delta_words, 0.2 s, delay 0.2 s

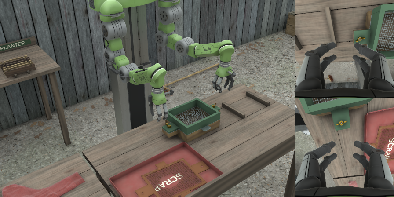R 7 975 1415, 0 100 0, 42 0 -91, 46, tips 18 -31 147, 18 31 147, -18 31 147, -18 -30 147. L 394 976 1674, 0 100 0, -89 0 -45, 46, tips 19 31 146, 18 -30 147, -18 -30 146, -18 31 147. Base. Camera 1150, -3 52 85, 100 5 0

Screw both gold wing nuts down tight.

done
